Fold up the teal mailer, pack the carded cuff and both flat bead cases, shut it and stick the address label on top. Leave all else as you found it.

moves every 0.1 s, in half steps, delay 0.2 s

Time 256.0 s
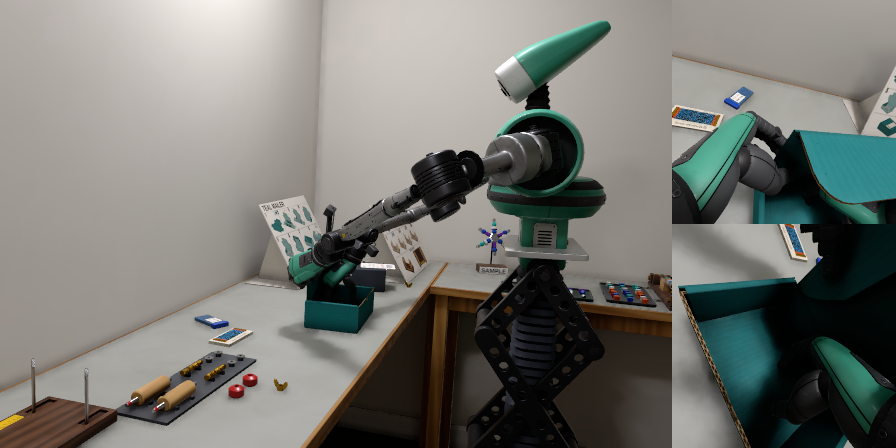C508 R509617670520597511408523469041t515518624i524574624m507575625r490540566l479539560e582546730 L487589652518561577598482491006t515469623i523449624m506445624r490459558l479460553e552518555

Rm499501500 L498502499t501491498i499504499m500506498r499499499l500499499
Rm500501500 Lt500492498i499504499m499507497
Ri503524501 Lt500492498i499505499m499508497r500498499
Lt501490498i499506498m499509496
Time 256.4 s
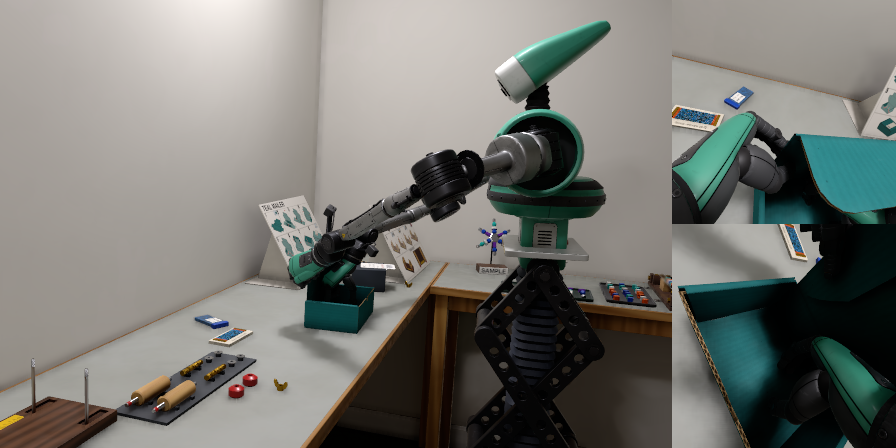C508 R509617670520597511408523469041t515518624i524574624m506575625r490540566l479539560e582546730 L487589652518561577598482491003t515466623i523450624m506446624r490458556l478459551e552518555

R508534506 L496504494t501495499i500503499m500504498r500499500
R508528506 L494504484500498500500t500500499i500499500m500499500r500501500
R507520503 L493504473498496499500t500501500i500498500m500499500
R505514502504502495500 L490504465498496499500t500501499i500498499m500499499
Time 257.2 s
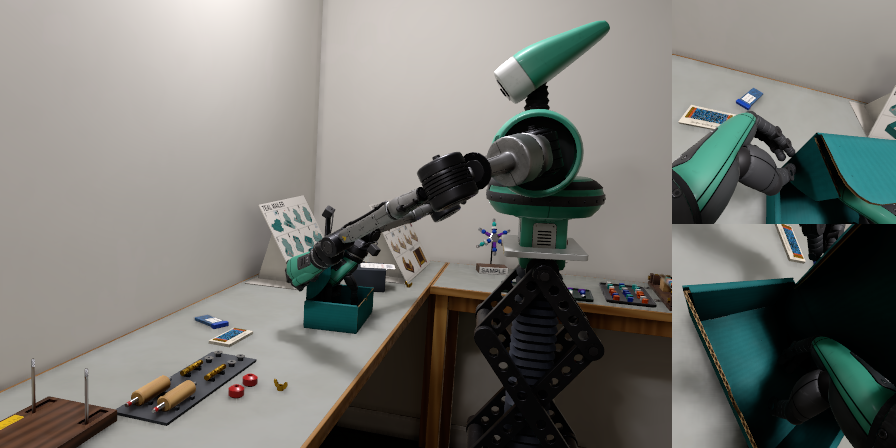C508 R510616670514599509406516470052t515518624i526594626m506576625r490540566l479539560e585547734 L485589642516561578598482493009t515469623i523447624m506444624r490458556l478458551e557520549

R561420492486520536500i498481500 L495468458481524518500t500516501i500483501m500482501r500501506l500501503
R577420495490524533500i498482500e556510547 L491454476472536529500t500518501i501479501m500481501l501502505
R573426513493520525500t500489500i499501499m500511500 L487442490464542536500t500518501i500479500m500482500l500500503
R555434538497512516500t500486501i499510500m500514500 L485440495461544539500t500513501i500483500m500486500r500500502l500500503
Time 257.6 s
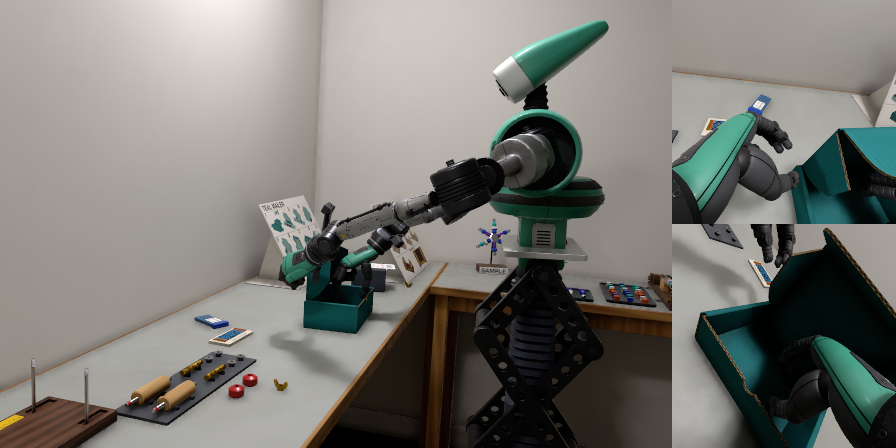C508 R520601669488599501402489483044t515518624i524579626m506576625r490540566l479539560e596550745 L484584633520572567597493479044t514485624i523428626m506425626r490459561l478460555e561520545

R532436571499502506500 L486442496460544541500t501506500r500500502
R515434599500494500500 L488442497460546541500t501500500e489468504
R505428616499490497500m500501500 L489442495461544539500r500500502l501500501
R502428623499488497500 L490442498461544537500
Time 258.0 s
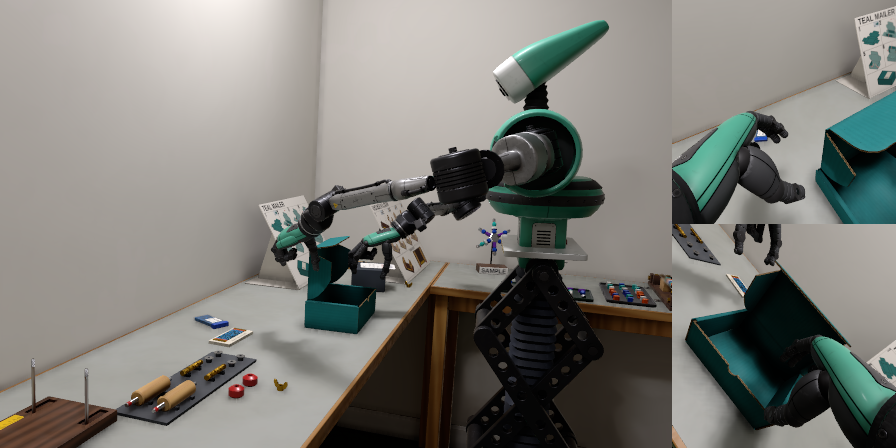C508 R528587681481598500403481487070t515504625i523589626m506589625r490540566l479539560e606543758 L481573631511592538585510449071t515497625i523411626m506411626r490459564l478460558e559514545

R504428624501488498500 L493452497466538533500r500500502
R504426622501488498500 L495462498473530527500l500501501
R503426622499488497500 L497478497484518517500
R503426622499488497500
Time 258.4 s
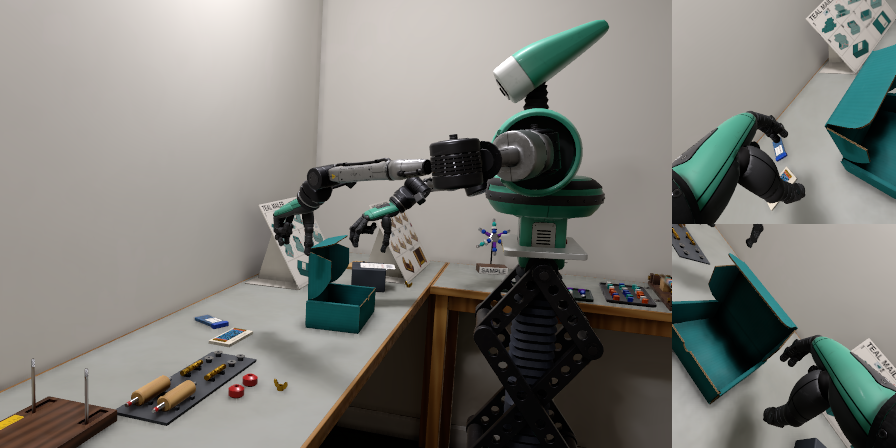C508 R529573706482598498404482478070t515504625i523589626m506589625r490540566l479539560e622525773 L479563629494599513565514426070t515496625i523411626m506411626r490459566l479460559e558509546

R503432615499490497500 L499498497
R504438605499492497500 L500500500500500500500
R502450584499490497500
R502464560499488497500
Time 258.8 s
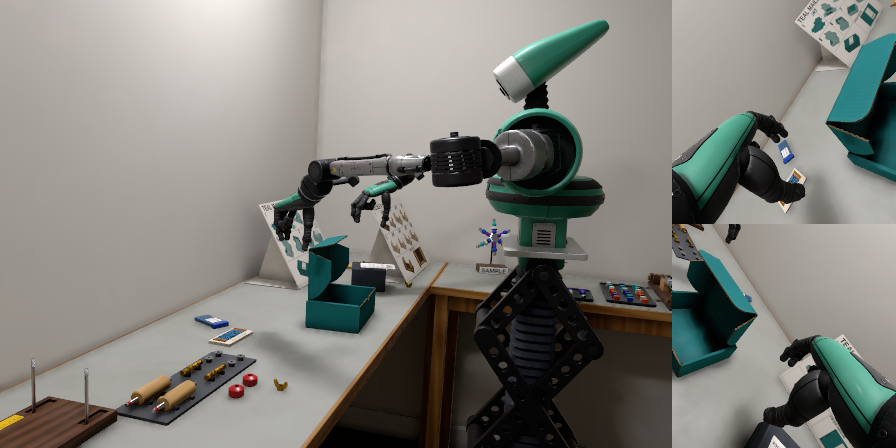C508 R529558730483599497406483471070t515504625i523589626m506589625r490540566l479539560e636510777 L478562629492599511562514423070t515496625i523411626m506411626r490459566l479461560e558509546

R501478533
R501492513501496498500
hold
hold
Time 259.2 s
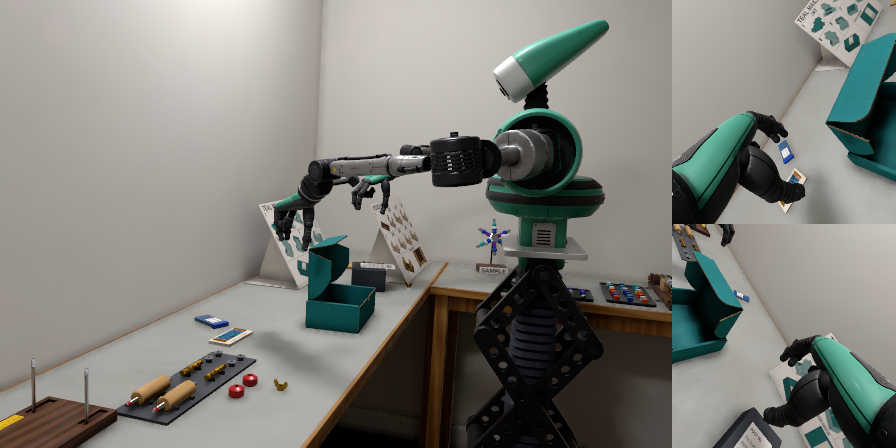C508 R529553739485599496407484466070t515504625i523589626m506589625r490540566l479539560e639508777 L478562629492599511562514423070t515496625i523411626m506411626r490459566l479461560e558509546

hold
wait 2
L504498500
L504496500
hold
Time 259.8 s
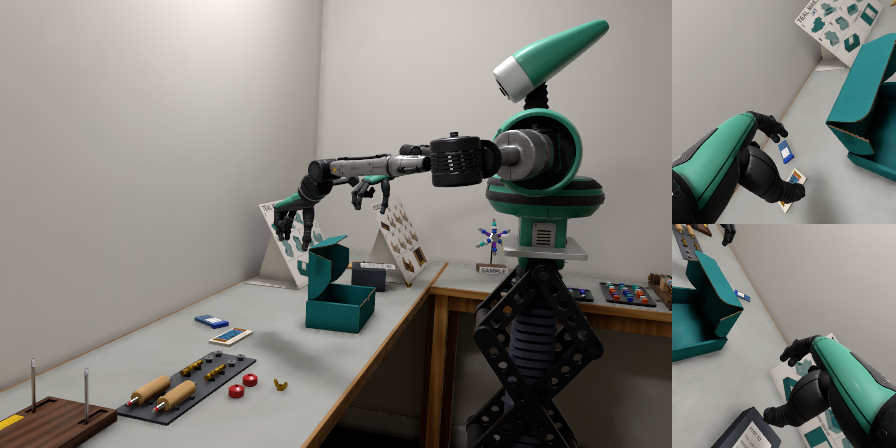C508 R529553739485599496407484466070t515504625i523589626m506589625r490540566l479539560e638508777 L479562629492599511562514423070t515496625i523411626m506411626r490459566l479461560e558509546

L502498501
hold
hold
B501502501
B503507503
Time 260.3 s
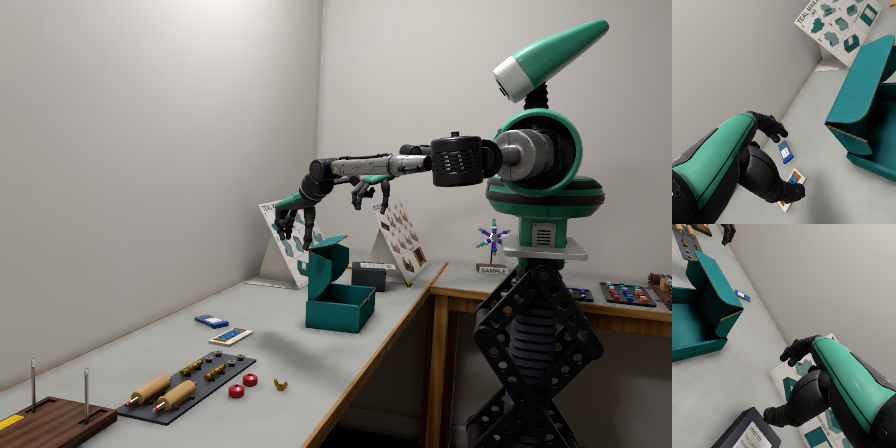C508 R529553739485599496407484466070t515504625i523589626m506589625r490540566l479539560e638508777 L479561629492599511562514423070t515496625i523411626m506411626r490459566l479461560e558508545

B506514506
B509522510
B513530514
B516538517
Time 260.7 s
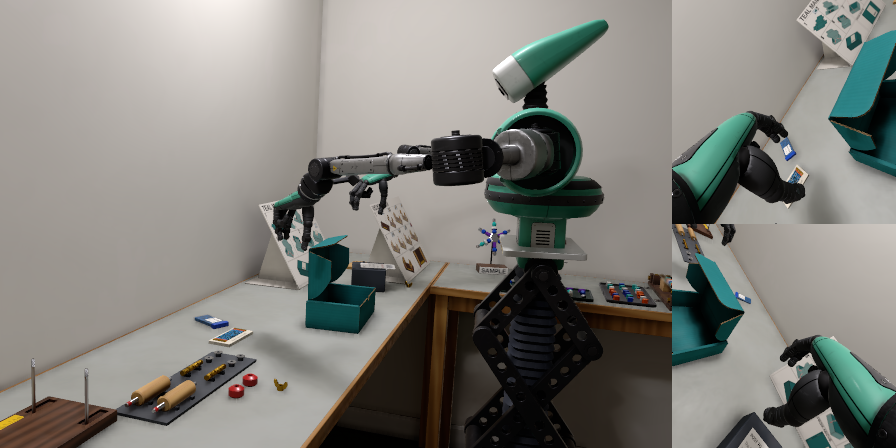C508 R525553733485599495408484464070t515504625i523589626m506589625r490540566l479539560e633508773 L477561623491599510564513424070t515496625i523411626m506411626r490459566l479461560e556508540

B518544520
B520550523
B522555526
R501498498 B524560527
